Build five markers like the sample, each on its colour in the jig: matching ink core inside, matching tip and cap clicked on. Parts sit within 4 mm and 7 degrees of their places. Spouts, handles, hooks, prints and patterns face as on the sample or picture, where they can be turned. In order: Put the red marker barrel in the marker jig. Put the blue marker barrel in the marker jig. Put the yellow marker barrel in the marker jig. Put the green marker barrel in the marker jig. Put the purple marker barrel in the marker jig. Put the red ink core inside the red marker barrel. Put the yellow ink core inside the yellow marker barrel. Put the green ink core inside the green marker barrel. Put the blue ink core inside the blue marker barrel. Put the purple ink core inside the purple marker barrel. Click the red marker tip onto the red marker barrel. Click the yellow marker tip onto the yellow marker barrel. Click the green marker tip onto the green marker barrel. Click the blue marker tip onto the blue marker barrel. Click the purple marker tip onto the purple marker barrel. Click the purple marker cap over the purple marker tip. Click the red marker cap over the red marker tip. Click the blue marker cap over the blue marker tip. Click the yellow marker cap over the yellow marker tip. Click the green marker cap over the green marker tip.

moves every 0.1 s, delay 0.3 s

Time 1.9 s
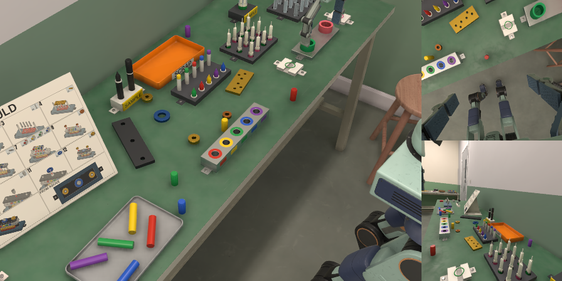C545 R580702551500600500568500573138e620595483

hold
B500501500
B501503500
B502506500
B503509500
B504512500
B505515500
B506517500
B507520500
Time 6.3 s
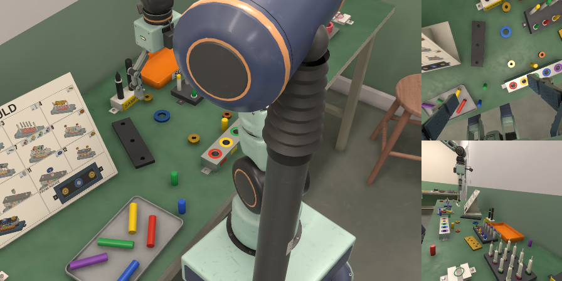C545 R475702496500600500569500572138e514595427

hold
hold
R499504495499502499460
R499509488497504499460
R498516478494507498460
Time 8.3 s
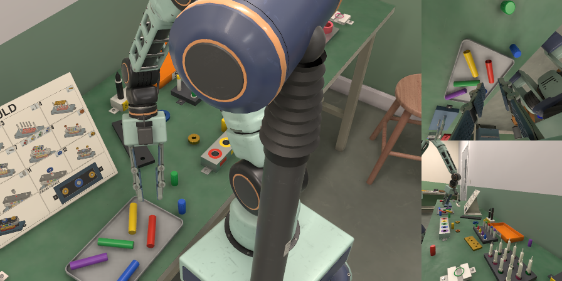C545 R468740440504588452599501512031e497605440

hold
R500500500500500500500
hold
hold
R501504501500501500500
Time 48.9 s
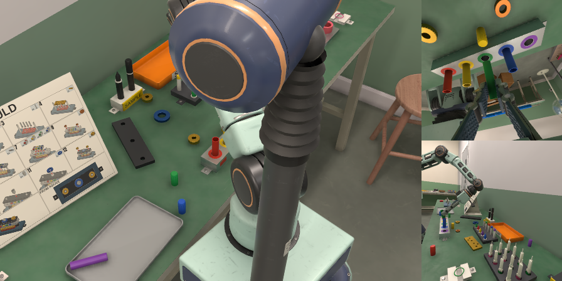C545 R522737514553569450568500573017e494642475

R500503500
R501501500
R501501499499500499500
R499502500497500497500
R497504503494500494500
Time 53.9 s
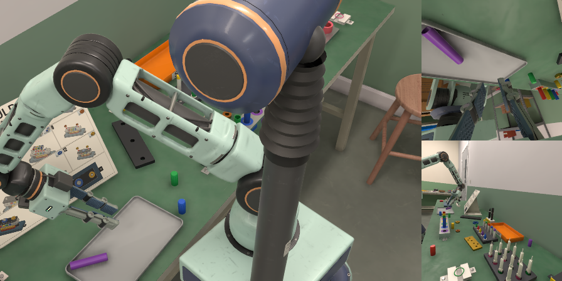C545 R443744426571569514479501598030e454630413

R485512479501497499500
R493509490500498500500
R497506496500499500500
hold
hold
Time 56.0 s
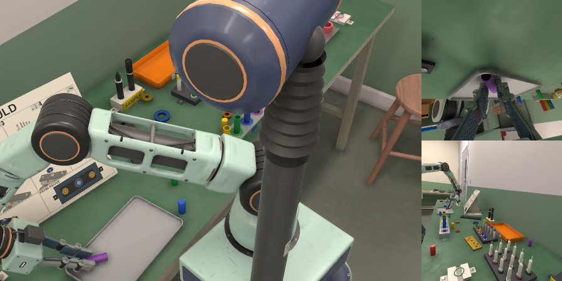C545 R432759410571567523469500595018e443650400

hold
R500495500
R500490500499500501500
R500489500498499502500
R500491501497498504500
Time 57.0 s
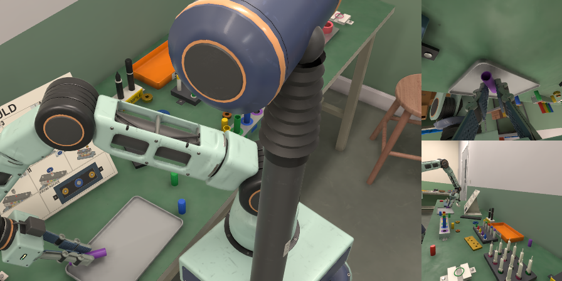C545 R431754410565572522465503594017e447641402

R496487511489492513500
R497487511489492513500
R497487511489493513500
R496488511489493512500
R496489512489493512500
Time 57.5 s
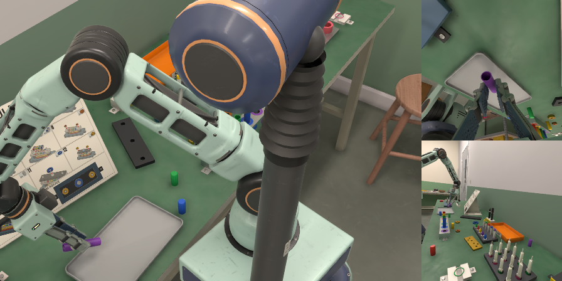C545 R430747415544589514451511587017e460622410

R496491513490493512500
R496492513491493512500
R497493510493495509500
R498494507495497506500
R499497504497498504500
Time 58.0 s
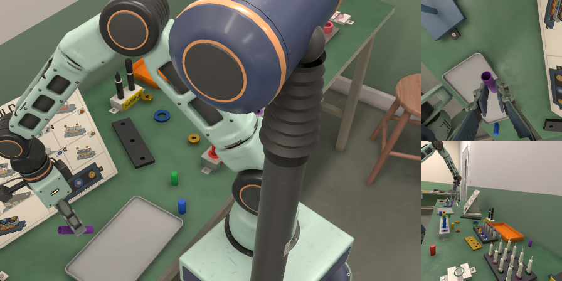C545 R428741421521598499437515576017e475610421

R499499502498499502500
hold
hold
hold
hold
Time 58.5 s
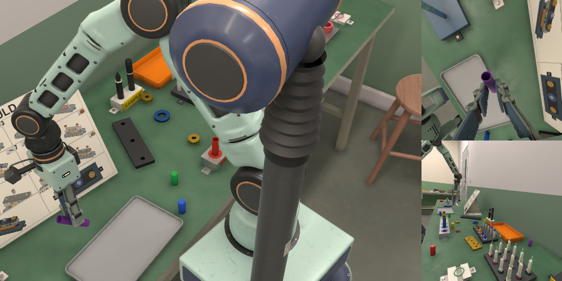C545 R427738424510599491430514570017e482607426

B500498500
B501495500
B501493500
B501491500
B501488500
B502486500
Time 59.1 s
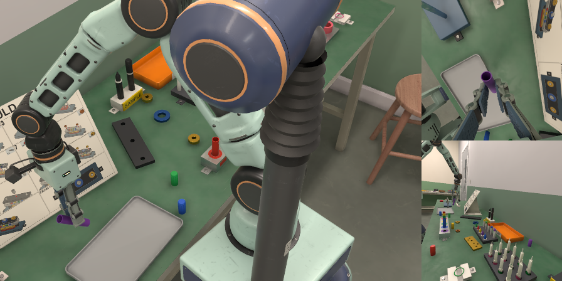C545 R427738425511599491430514570017e482607427

B502484500
B502482500
B502480500
B503478500
B503476500
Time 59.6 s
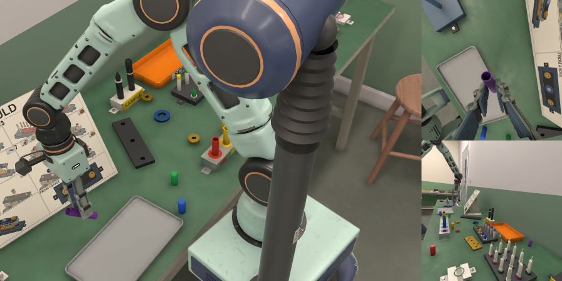C545 R431738431511599491430514570017e486607432

B503474500
R501499500 B504472500
B504471500
B504469500
B504468500
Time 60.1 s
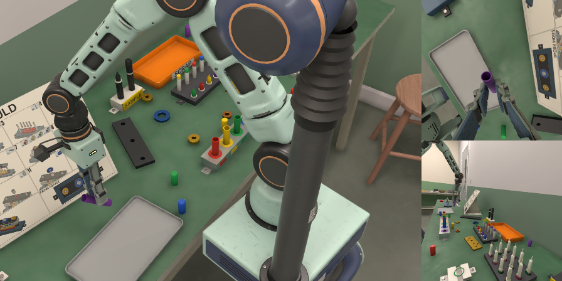C545 R439738441511599491430514570017e494607442

B504466500
B504465500
B504464500
B505463500
B505462500
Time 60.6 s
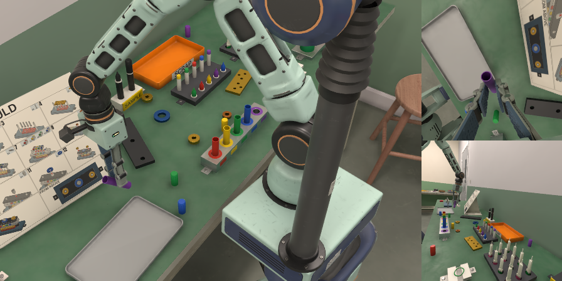C545 R449738455511599491430514570017e504607456

B505461500
B505461500
B505460500
B505460500
B505460500
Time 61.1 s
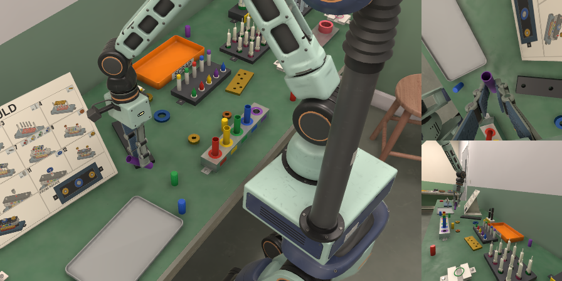C545 R461738471511599491430514570017e516607473

B505460500
B505460500
B505460500
B505461500
B505461500
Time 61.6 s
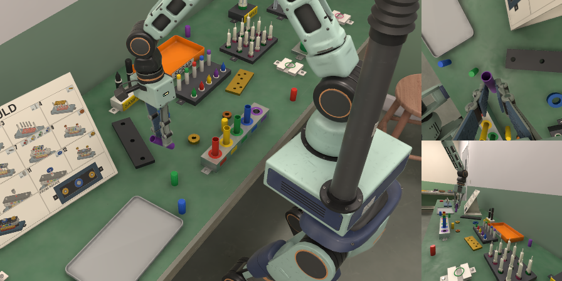C545 R474738489511599491430514570017e529607490

B504461500
B504463500
B505464500
B505464500
B504465500
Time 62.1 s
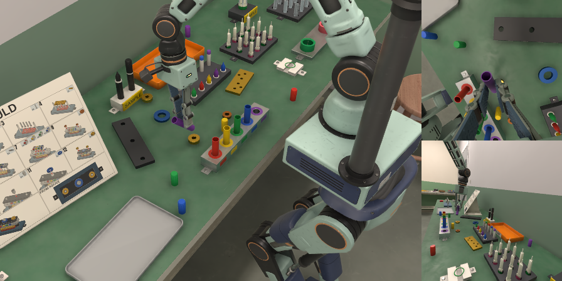C545 R487738507511599491430514570017e542607508

B504466500
B504468500
B504470500
B503472500
B503473500
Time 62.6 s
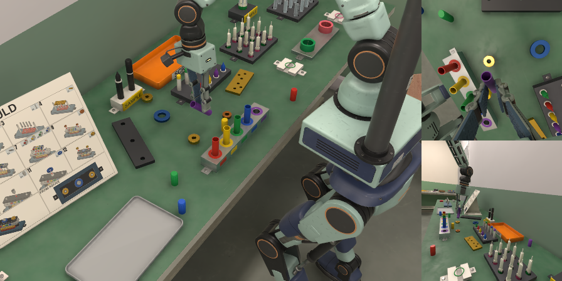C545 R498738521511599491430514570017e554607524

B503475500
B503476500
B503479500
B503481500
B502483500
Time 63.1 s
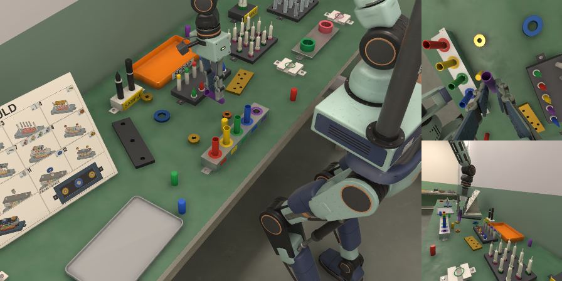C545 R508738535511599491430514570017e563607536

B502484500
B502487500
B501489500
B501492500
B501494500
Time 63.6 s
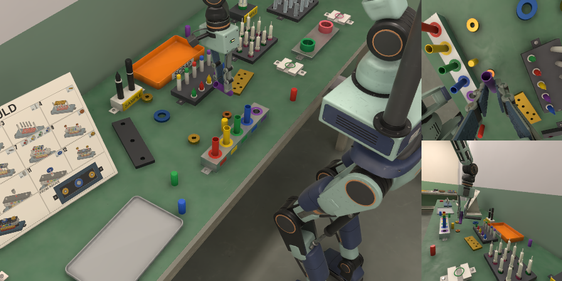C545 R514738543511599491430514570017e569607545

B500496500
hold
hold
hold
hold
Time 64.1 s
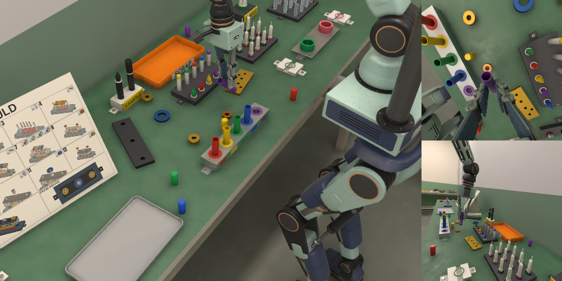C545 R517738547511599491430514570017e571607548

hold
R503500499499499501500
R507501497497498503500
R513500495495497507500
R519499493493495510500
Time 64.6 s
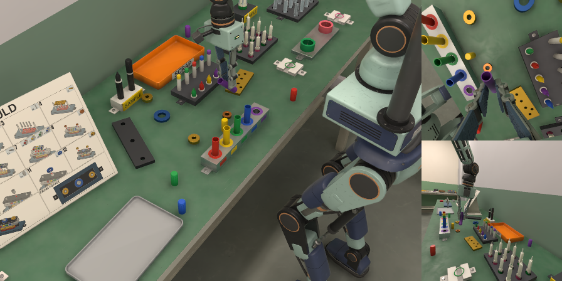C545 R517738546511599491430514570017e571607548

R524497491491493511500
R526496490489493512500
R526495490489493512500
R526495490489492512500
R525500490489492512500
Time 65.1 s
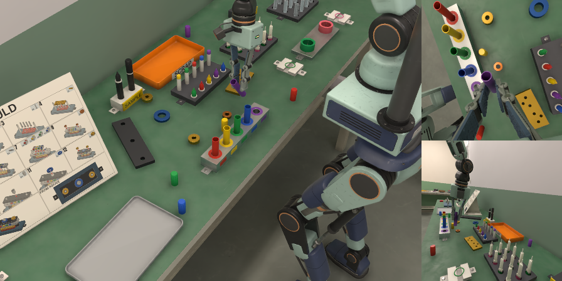C545 R526737543496598479422511562017e583602552

R522505492490493511500
R515508495492495509500
R507509497495496506500
R502507498497498503500
R500504500499499502500
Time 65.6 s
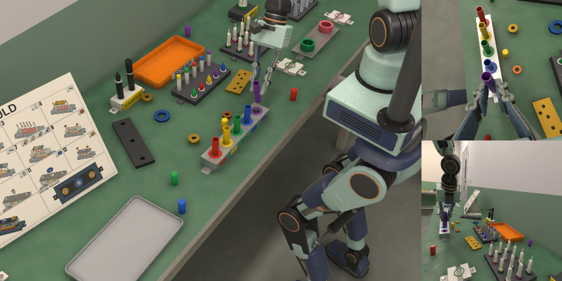C545 R540738538480589459413503550017e601601564

R500501500
R500500500500500500500
hold
hold
R498503499
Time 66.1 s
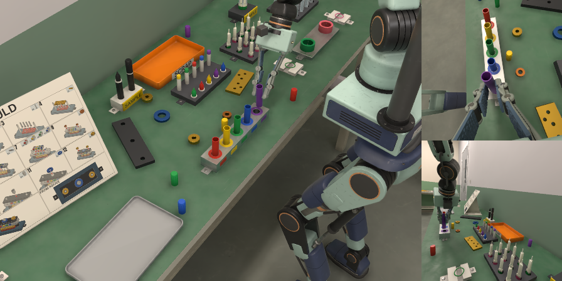C545 R540740537477586455412501547017e605606573

R496506498
R495506498501500499500
R497503498
R499501499
hold
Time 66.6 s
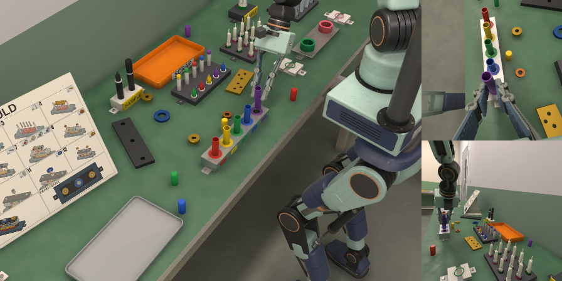C545 R539742537477586455412501547017e603607574

hold
hold
R500504499
R500507499
R499507499
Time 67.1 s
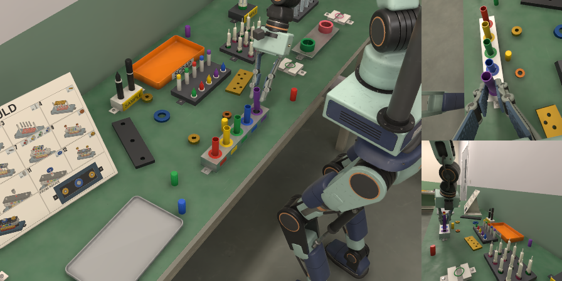C545 R539742536478587456412501547017e601607574

hold
R499501499
R500501499500500501500
R500502501496500503500
R501504503493500504500
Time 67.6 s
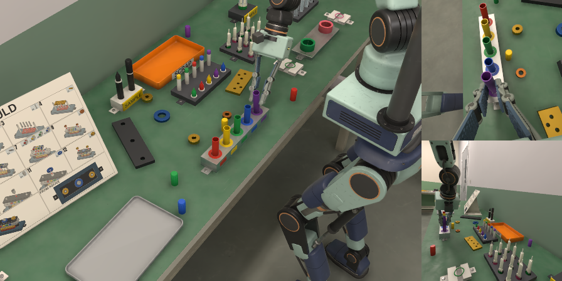C545 R539745536478587456412501547017e600609576

R502506505490500505500
R502509505490500505500
R502513504493500504500
R501518502498500501500
R500520501501500499500
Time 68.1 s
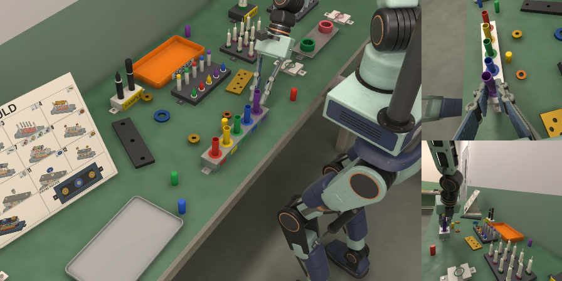C545 R539746537472579445412501547017e606617586

R499511499
hold
R500501500
hold
hold
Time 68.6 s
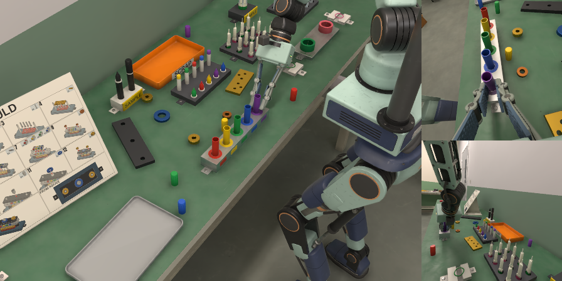C545 R540752538470575441411501546017e608628595

R500500500500500500513
hold
hold
hold
R501497502
R503492506
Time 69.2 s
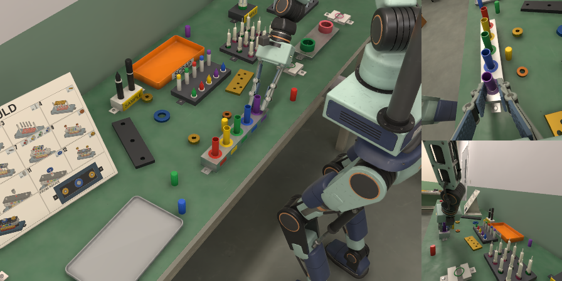C545 R540752538470575441411501546030e608628595

R505487509
R506484511500501500500e510483488
R505482513501503498495e508477482
R503480515503505496500
R494478519505508493500
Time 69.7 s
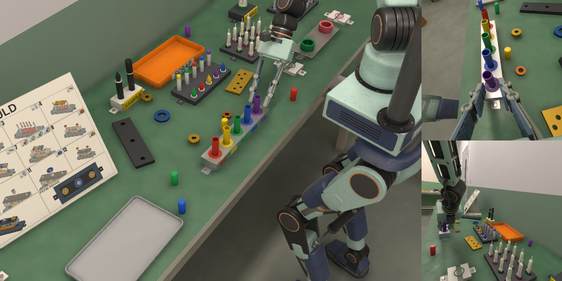C545 R541749540470575441411501546030e611625594

R483478524507511491500
R472480526508513490500
R466484526508514489500
R462488526508514489500
R461491525509514490500
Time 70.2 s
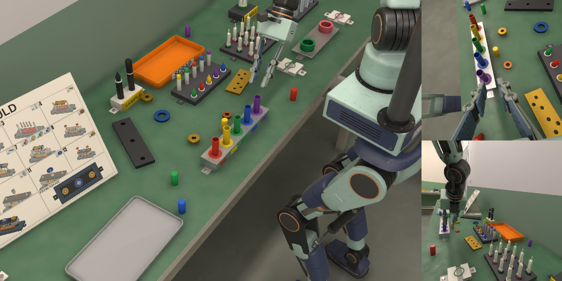C545 R539738550471582451418505558025e611609578

R461494525509514490500
R461497526509514490500
R461501526509514490500
R461503526509514489500
R462507525509514489500
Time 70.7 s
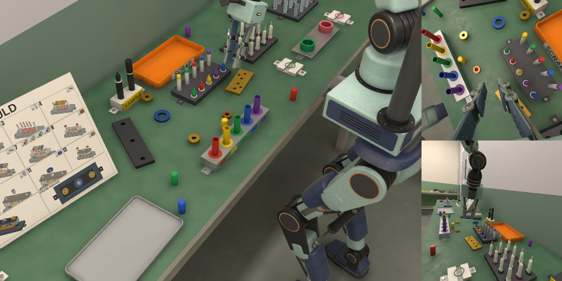C545 R519731564478594472438508578025e593603564

R464513524509514490500
R471516520508512492500
R481518513507509494500
R491516507505506496500
R497510502502504498500
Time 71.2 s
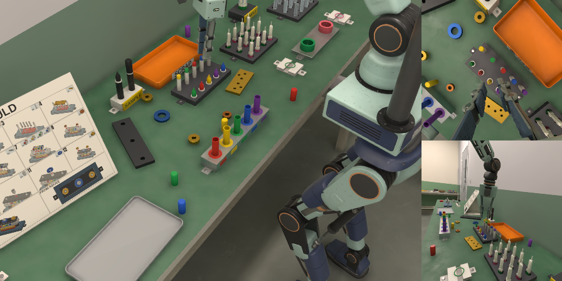C545 R498734578493599492461505592025e569613559

R500505501
hold
hold
hold
R500504500501500500500
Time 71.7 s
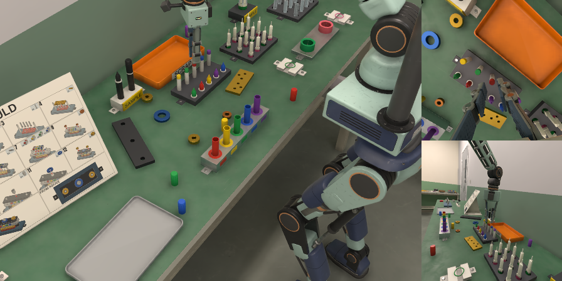C545 R492740581500600499471501596025e560620557

R499508499
R499510499
R499510500
R500508500
R500504500
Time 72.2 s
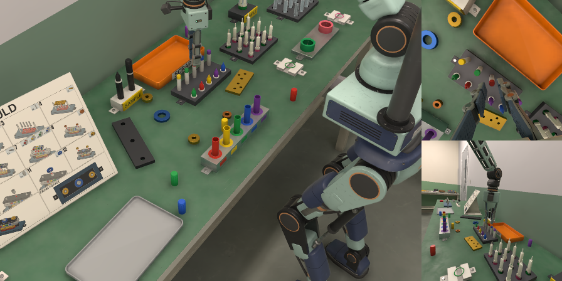C545 R492742581500600500471500596025e559621557

R500501500
hold
R499500500500500500475
hold
hold
hold
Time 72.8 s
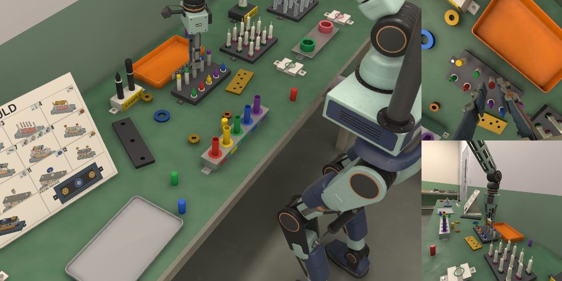C545 R492745581500600500471500596025e558622557

hold
hold
R500497500
R500491500
R501481499
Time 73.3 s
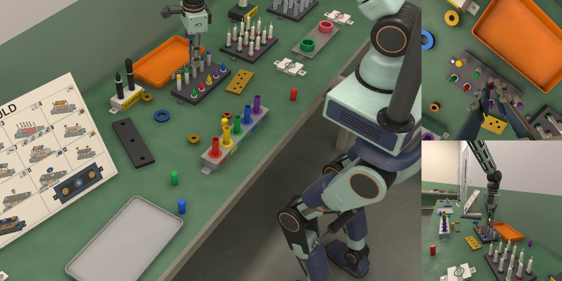C545 R492745581500600500471500596011e558622557

R501470499500501500500
R501464493500503500500
R503463483500505499500
R505466470500506499500
R506471460500507500500
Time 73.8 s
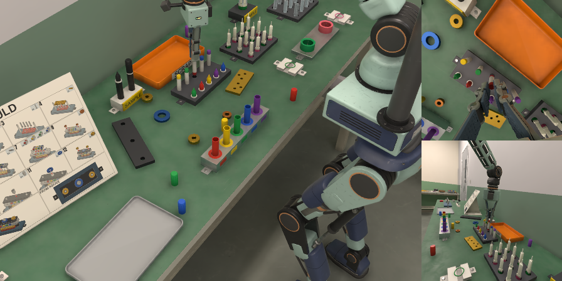C545 R492737581500600500472500596011e561619556

R507477454500508500500
R508483450500508499500
R508489448499508499500
R509493447499508499500
R509497447499508499500
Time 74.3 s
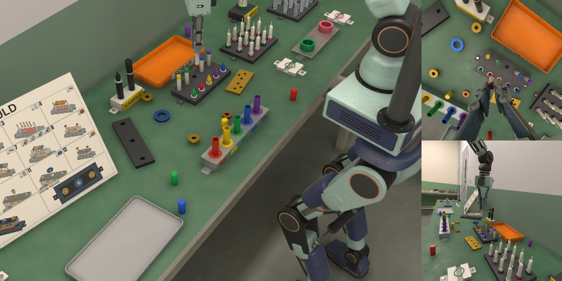C545 R495720564499600501483499599011e569607544

R509500446500508500500
R509502446500508500500
R508502447499508500500
R508502447499508500500
R509501446499508499500
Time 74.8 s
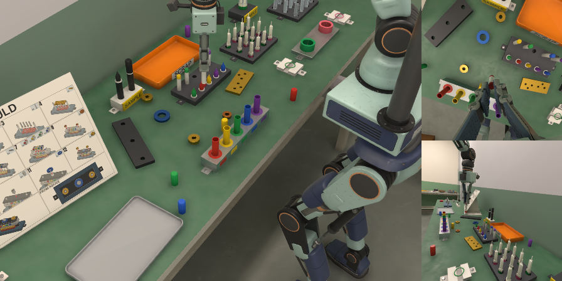C545 R500717535500600501499499600011e575601531

R509500446500508499500
R508501449500508500500
R507505458499507500500
R505509470499505500500
R502510482499503500500
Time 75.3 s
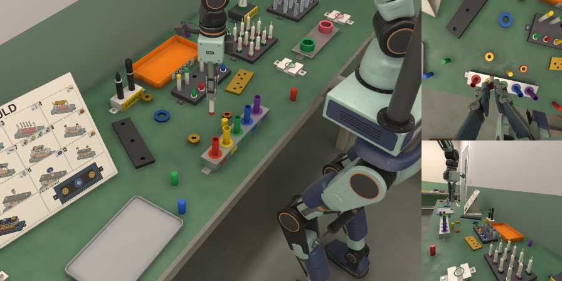C545 R505717506500600501514499599011e576599521

R501507493
R500504499
hold
hold
hold
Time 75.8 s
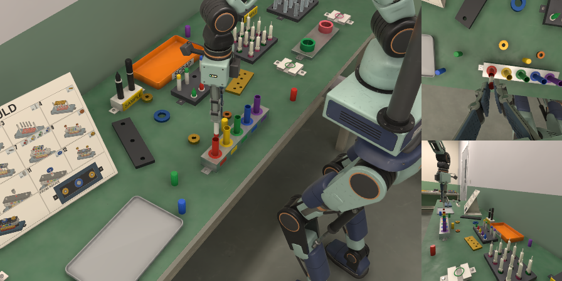C545 R507721491500600501522499597011e575601516

R500501500
R499503501
R499505501
R499506501500500501500
R500507500
R500508500
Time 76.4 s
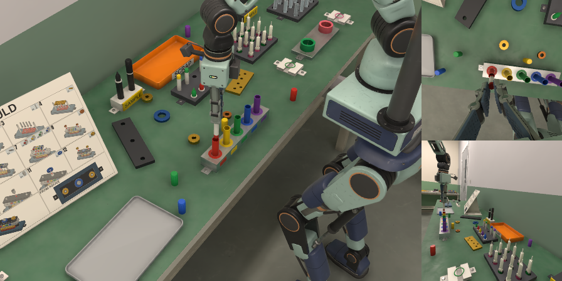C545 R507722492500600500522500597011e574601516

R500509500
R500511500
R500518500
R500524500
R500523500
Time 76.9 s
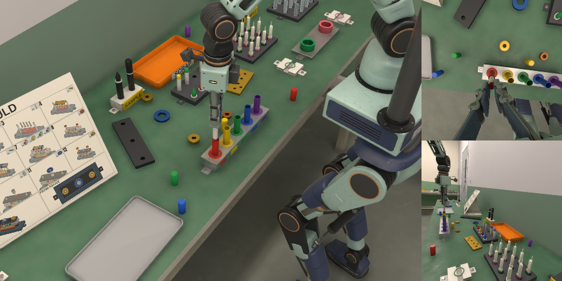C545 R507726492499600500522500597011e572602515

R500518499
R500511499
R500506500
hold
hold
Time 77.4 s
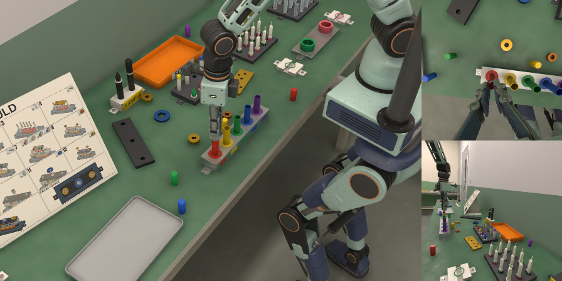C545 R507736492499600500522500598011e566606514

hold
R501500500500501500514
hold
R500500500
hold
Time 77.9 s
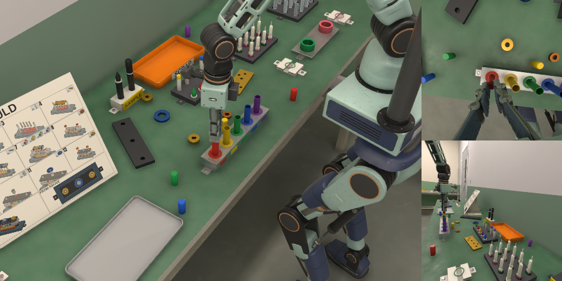C545 R507739492499600500522500597011e565607514

R500496500
R500490500
R498484505
R495479513
R492481525
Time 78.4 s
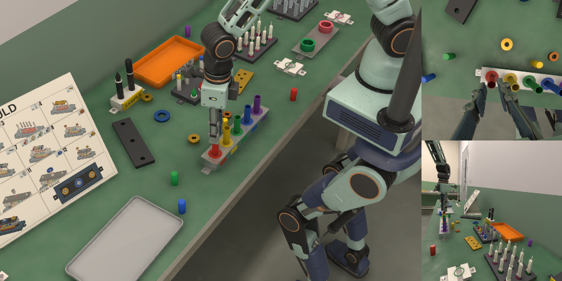C545 R507738492499600500523500597025e566606514

R486487538
R483495547
R482501552
R482503553
R482503552
